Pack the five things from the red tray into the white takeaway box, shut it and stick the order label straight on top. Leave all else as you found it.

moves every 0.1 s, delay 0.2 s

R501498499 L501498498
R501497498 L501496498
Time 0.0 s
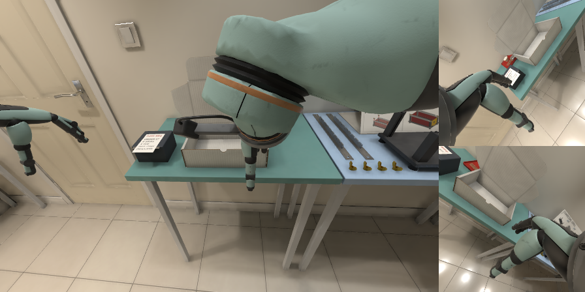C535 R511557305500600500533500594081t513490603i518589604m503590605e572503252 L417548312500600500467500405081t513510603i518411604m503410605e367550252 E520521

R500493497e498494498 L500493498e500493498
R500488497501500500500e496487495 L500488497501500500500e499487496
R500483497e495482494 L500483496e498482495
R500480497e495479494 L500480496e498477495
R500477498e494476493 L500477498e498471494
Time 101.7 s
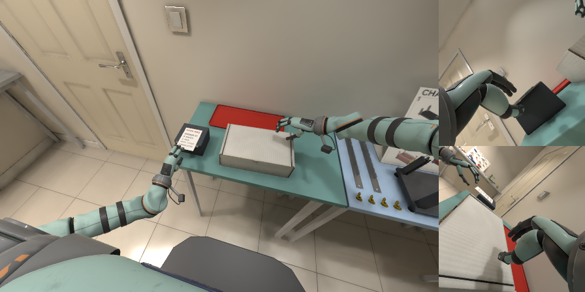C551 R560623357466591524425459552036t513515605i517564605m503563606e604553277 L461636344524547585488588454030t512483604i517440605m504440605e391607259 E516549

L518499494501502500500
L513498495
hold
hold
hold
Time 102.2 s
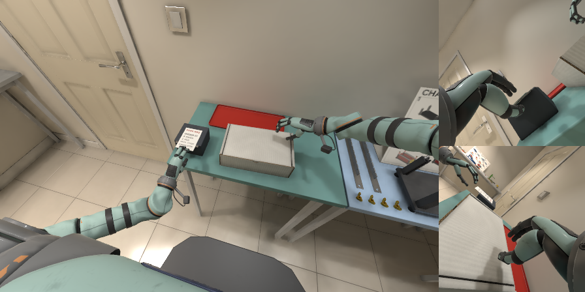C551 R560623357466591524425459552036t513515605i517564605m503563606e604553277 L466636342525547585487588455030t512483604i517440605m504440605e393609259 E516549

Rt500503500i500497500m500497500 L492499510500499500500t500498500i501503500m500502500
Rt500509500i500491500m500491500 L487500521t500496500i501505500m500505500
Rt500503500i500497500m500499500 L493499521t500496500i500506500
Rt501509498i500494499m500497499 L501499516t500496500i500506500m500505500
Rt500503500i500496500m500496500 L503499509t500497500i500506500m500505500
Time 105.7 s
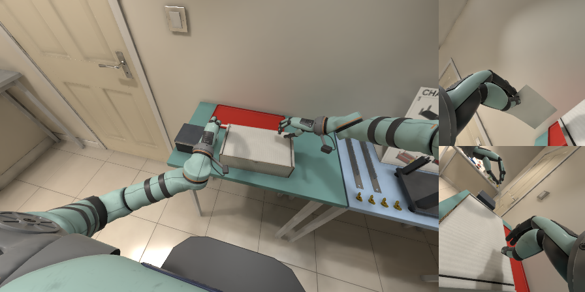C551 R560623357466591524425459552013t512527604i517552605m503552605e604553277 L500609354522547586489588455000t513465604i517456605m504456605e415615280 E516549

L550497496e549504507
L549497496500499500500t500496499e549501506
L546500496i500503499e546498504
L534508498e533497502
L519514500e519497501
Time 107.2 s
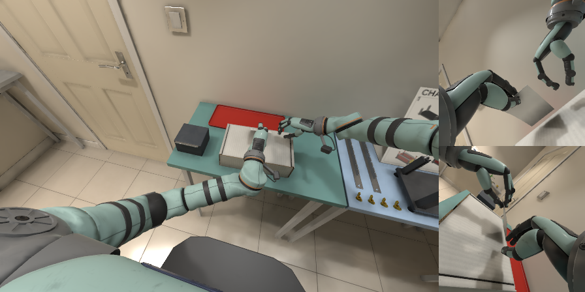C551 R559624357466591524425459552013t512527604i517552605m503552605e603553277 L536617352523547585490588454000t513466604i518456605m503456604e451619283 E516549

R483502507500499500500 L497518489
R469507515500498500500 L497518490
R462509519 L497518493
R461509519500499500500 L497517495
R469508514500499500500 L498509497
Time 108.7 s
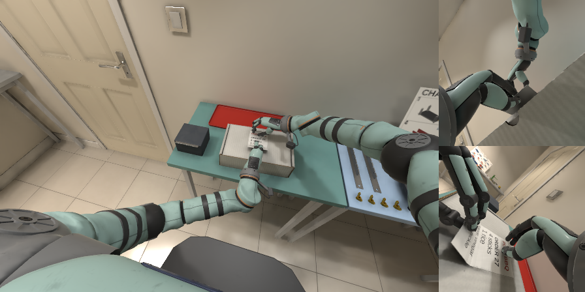C551 R537631365466591523424459550014t513526605i517552605m503552605e585563286 L535631346524547585490588454000t513466604i518456605m503456604e450622277 E516549

R496501481
R497505488
R499506496
R499505498500499500500
R498503499
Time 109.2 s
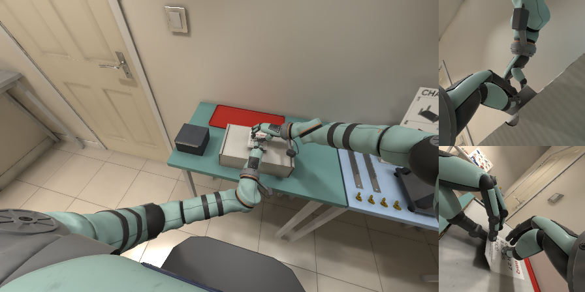C551 R536632359465591523424459550012t512528604i517552605m503552605e592561283 L535631346524547585490588454000t513466604i518456605m503456604e450622278 E516549

Rt500495501
hold
Rt501494501 Lt501496499
Rt501493502 Lt500499500i500501500m500501500
Rt501492502 Lt500501500i500499500m500499500
Lt500501500i500498500m500498500
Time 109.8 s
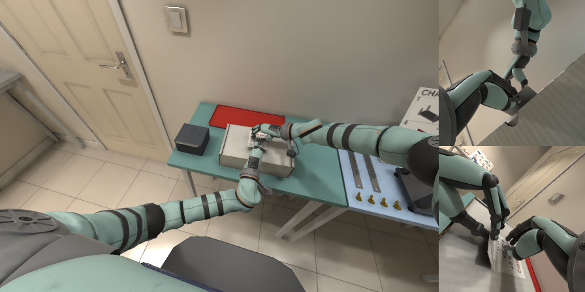C551 R536633359465591523424459550010t513530603i517552605m503552605e592562284 L535631346524547585490588454000t512466604i518456605m503456604e450622278 E516549

Rt501491502 Lt500502500i500497500m500497500
Lt500503500i500497500m500497500
Rt501490502 Lt500506500i500493500m500494500
Lt501507499
Rt501489503 Lt501507500m500495501
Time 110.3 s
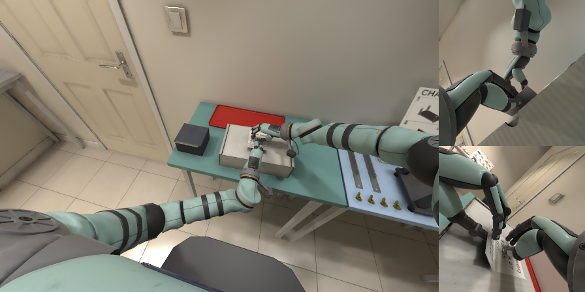C551 R536632359465591523424459550011t512529603i517552605m503552605e591562284 L535631346524547585490588454005t512470604i518452605m503452604e450622278 E516549

Lt501506500i500497500
Rt501488503 L499498499
L499498498
L499498496
Rt501487502 L499498495t500501500
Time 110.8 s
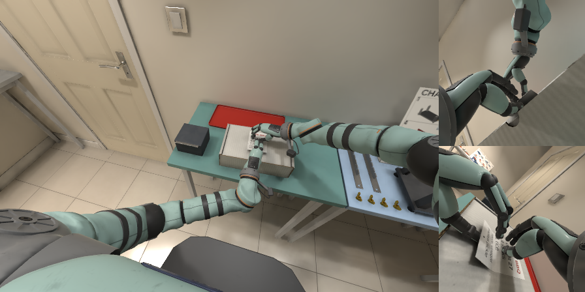C551 R536632359465591523424458550011t513529604i517552605m503552605e592561284 L535631346524547585490588454018t513477604i518447605m503447605e450622278 E516549

L498497493t500499500
Rt500486502 L498497492e496501500
L498497492
Rt497487501 L498497492t501497500
Rt495487501 L498497491
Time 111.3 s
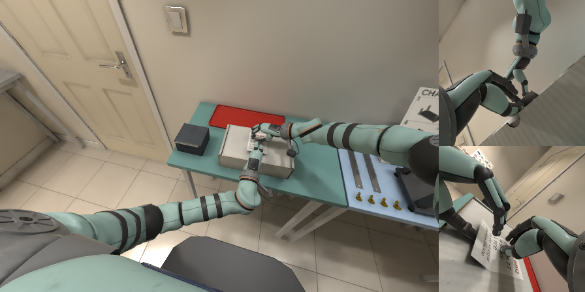C551 R535632359465591522424459550013t516527605i517552605m503552605e592561284 L534630344524547585490588454018t512478605i518447605m503447605e449622278 E516549

Rt494488501 L497497489t500497500
Rt493488501 L497497490
Rt493488501 L498498494
Rt492488501
Rt492488501
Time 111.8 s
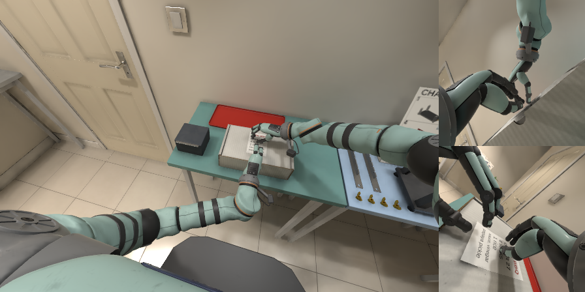C551 R535632359465591522424459550014t516526604i517552605m503552605e592561284 L533629339524547585490588454015t513474605i518447605m503447605e448623275 E516549

Rt491489502
Rt491489502
Rt490489502
hold
Rt490488501 L501500501
hold
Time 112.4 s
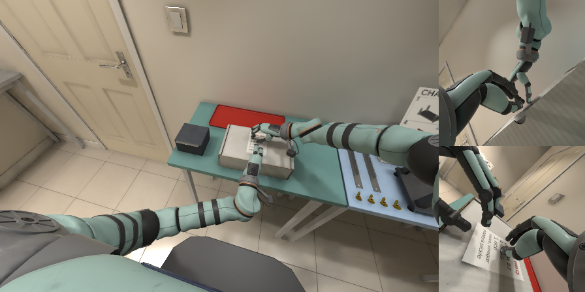C551 R535632359465591522424459550013t515527605i517552605m503552605e592561284 L533629339524547585490588454015t513474605i518447605m503447605e447624275 E516549

Rt490488500 L500499501
hold
Rt490488500
R500502499501501500500 L493495497t500506500i500494500m500494500
R499498495501502500500t491488501 L482488492t500512500i500489500m500489500
R497494489 L471484493t500516500i500484500m500484500
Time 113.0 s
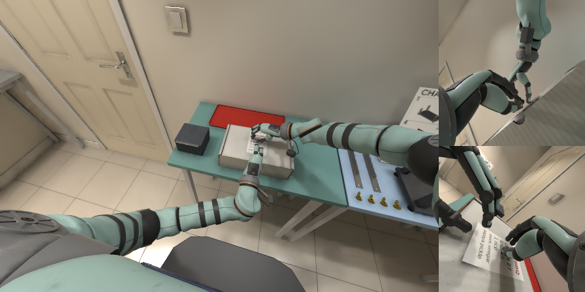C551 R535632359465591522424459550013t512527604i517552605m503552605e592561284 L533629339524547585490588454015t513474605i518447605m503447605e446624275 E516549

R495491481500501500500 L462484500t500518500i500482500m500482500e463497500
R494492476t500495501 L456484506e459493504
R493497475t507507500 L453484511e457490504
R495504481t508510500 L453484514e457487504
R497509490t507510499 L453484515e458484503
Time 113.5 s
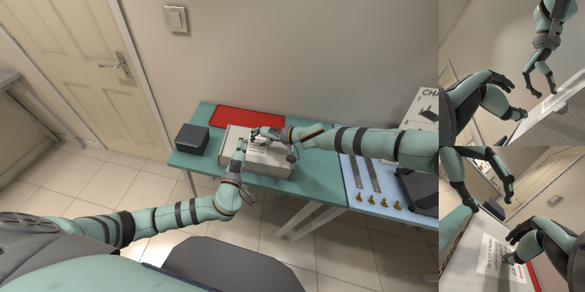C551 R533629350466591524425458552024t504516605i517552605m503552605e601559278 L514621339525547585490588454057t512495605i518425605m503426605e425622274 E516549

R499509496 L464489512e468486501
R500505499 L483494505
R500500499t502499500
R500493499t502498501
R507486498t502497501
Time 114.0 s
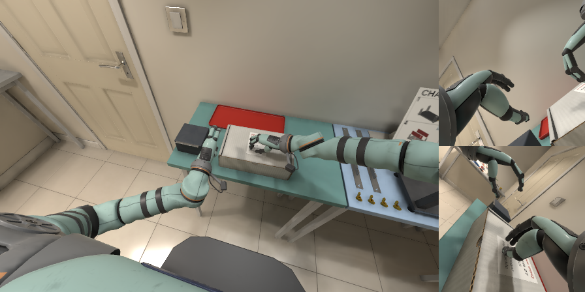C551 R532633346466591523425459552011t512529603i517552605m503552605e602562277 L496616345525547585490588454060t512497605i518424605m503424605e412616275 E516549

R520482495t500499501
R531480491
R539479489t499500500
R543479488
R544479488
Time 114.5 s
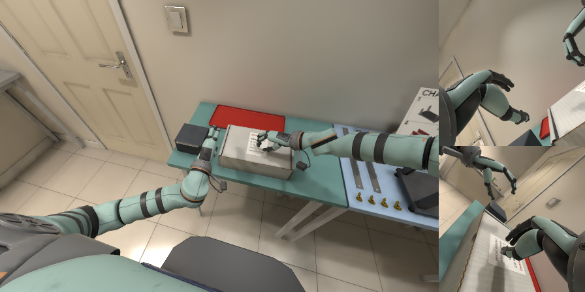C551 R540626344466591524425458552014t513526605i517552605m503552605e608555273 L496616344524547585490588454060t512497605i518424605m503424605e412616274 E516549

R544479489
R543479489
R533483491
R515492495
hold
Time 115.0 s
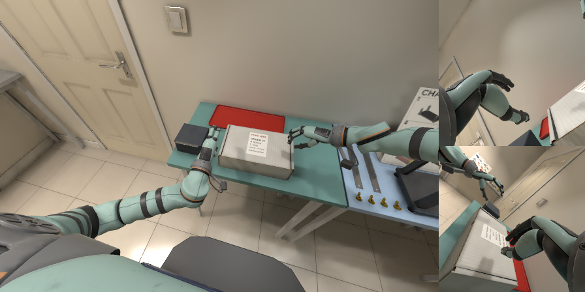C551 R564615338466591524425458552014t513526605i517552605m503552605e618543262 L496616345524547585490588454060t512497605i518424605m503424605e412616274 E516549

R499499500 L499499500
hold
hold
hold
L499499498
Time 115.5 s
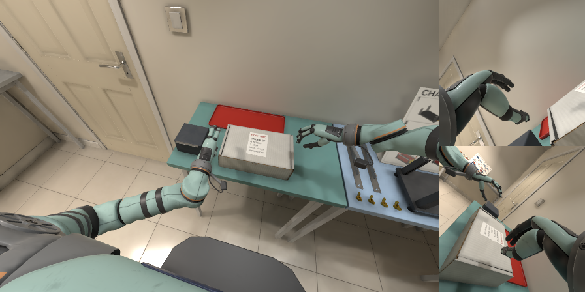C551 R568613337466591523425458552014t513526605i517552605m503552605e620541260 L496616345524547585490588454060t512497605i518424605m503424605e412616274 E516549

hold
hold
L499498499
hold
hold
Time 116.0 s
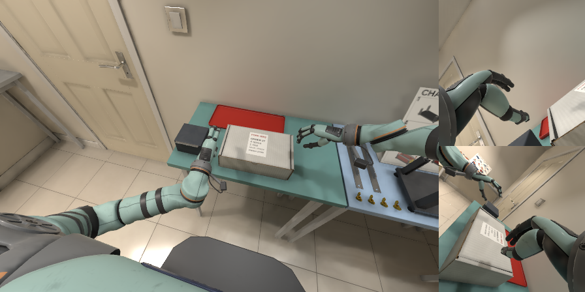C551 R568613337466591523425458552014t513526605i517552605m503552605e619541260 L496616344524547585490588454060t512497605i518424605m503424605e411616274 E516549

hold
hold
hold
hold
hold
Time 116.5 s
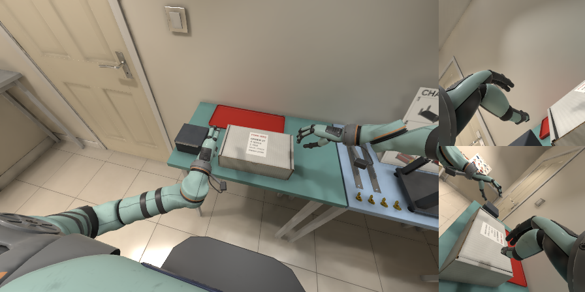C551 R568613337466591523425458552014t513526605i517552605m503552605e619541260 L496616344524547585490588454060t512497605i518424605m503424605e411616274 E516549

done
